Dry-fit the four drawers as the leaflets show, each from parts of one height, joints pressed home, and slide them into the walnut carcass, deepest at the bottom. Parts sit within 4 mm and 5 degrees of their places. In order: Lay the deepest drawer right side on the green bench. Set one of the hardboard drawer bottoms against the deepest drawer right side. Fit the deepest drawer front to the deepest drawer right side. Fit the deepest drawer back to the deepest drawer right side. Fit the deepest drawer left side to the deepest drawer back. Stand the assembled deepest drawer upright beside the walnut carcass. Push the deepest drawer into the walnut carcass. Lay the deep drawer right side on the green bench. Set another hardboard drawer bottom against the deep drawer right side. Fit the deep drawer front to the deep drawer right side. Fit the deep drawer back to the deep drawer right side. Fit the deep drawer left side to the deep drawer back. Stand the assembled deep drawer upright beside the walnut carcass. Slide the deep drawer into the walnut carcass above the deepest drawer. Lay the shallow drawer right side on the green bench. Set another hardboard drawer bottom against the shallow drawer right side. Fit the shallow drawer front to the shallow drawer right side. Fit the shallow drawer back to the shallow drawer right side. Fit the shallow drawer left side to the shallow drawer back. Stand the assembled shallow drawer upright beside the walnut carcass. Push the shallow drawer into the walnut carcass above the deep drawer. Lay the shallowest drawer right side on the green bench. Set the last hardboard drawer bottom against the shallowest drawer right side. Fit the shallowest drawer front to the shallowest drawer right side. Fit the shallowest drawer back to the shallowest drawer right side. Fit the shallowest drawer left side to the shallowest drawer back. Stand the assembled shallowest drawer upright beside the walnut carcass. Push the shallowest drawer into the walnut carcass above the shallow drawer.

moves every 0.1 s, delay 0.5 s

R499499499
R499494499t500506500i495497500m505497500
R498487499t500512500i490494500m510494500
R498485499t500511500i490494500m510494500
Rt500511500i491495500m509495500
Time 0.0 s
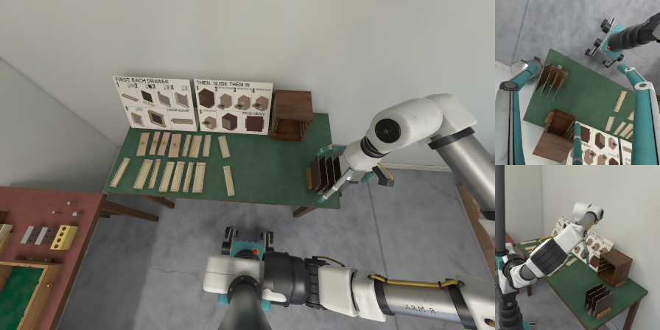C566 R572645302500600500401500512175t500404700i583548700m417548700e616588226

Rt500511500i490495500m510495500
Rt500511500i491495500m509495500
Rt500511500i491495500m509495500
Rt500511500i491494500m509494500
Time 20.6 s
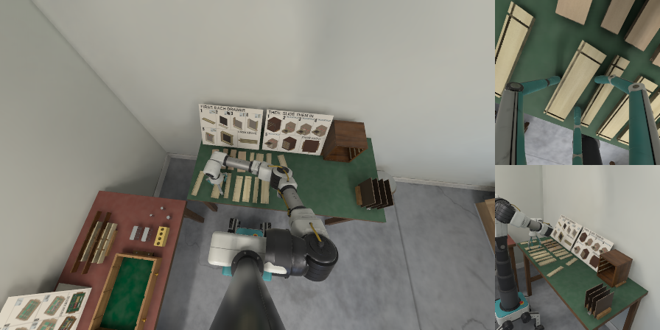C567 R453794340500600500598500481076t500456700i539522700m461522699e540707322

Ri496497500
Rt500508499i495496498m507495498
Rt500516498i485490496m518489496
Rt500523496i478485494m525485494
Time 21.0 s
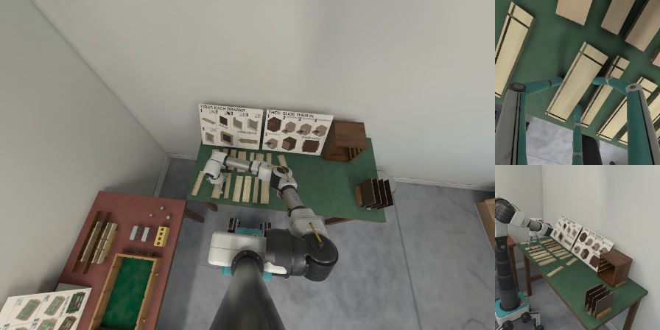C567 R453794340500600500598500481069t500459700i535521700m465521700e540707322

Rt500523495i481484494m517486495
R499495499t500523495i491485496m506486497
R499489499t500521496i499484498m499485499
R499480499i501482498m498483499
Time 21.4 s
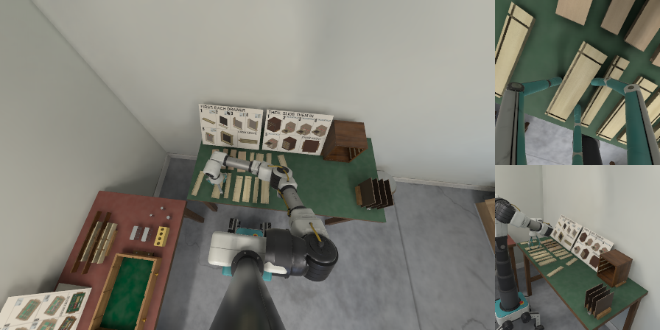C567 R453794340500600500598500481064t500458699i530519699m468519699e540707322

R499474499
R499472499i491488496m511489496
R499473499
R500480500499499499500
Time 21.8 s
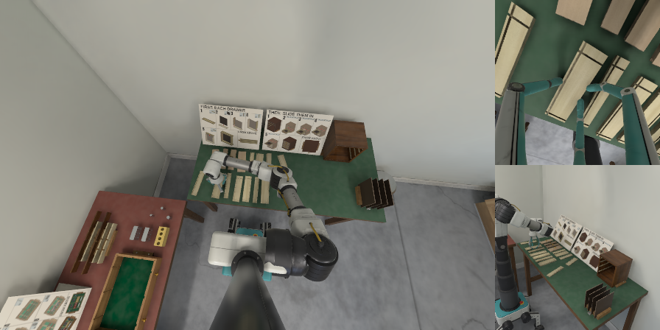C567 R453794340500600500598500481048t500459699i517518697m482518697e540707322

Ri491487496m507486496
R499495499
R499498499500500500500
hold
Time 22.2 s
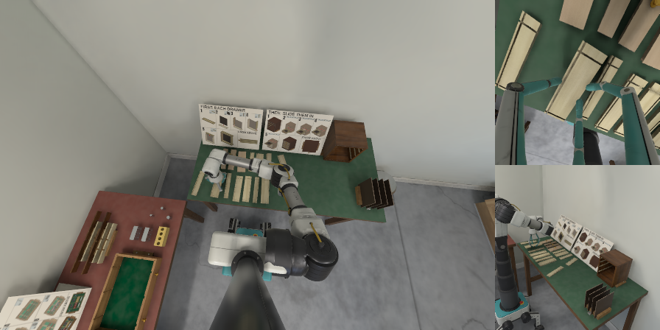C567 R453786340500600501598500481048t500458699i517517697m482517697e541703325

hold
Ri492486496m506486497 B500499500
B500492500
B500481500
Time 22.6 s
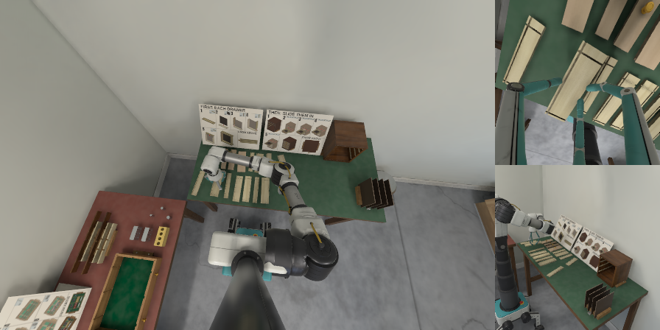C567 R453782340500600500598500482048t500458699i517517697m483517697e541702325

B499469500
B499458500
Ri493485496m506485496 B499449500
B499442501
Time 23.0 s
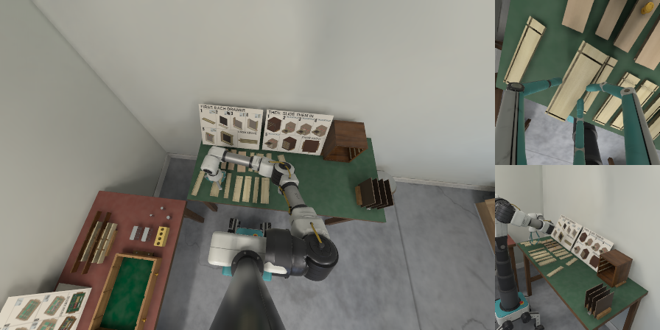C567 R454782340500600500598500481048t500458699i517517697m482517697e542702325

B499438501
B499435500
B499435500
B499436500
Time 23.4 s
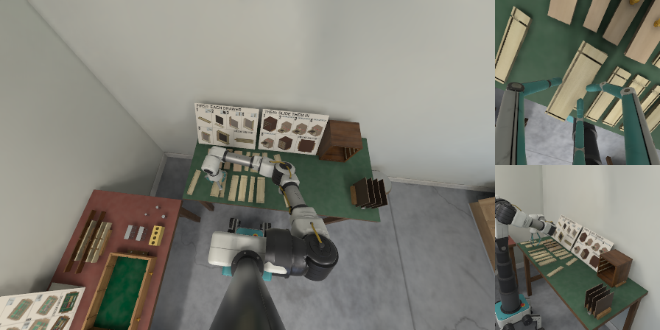C567 R457782340501600500598499482048t500458699i517517696m482517697e551702325

Ri494485497m506484497 B499439500
B499445500
B499452501
Ri492488496m510489496 B500462500
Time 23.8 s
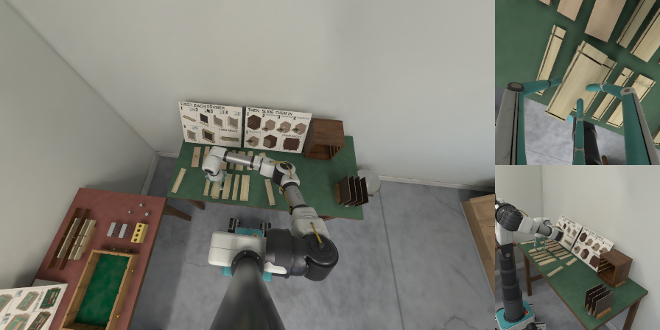C567 R455782340500600500598500481048t500458699i517517696m482517697e547702325

B500472500
B500484500
hold
Rm508487496
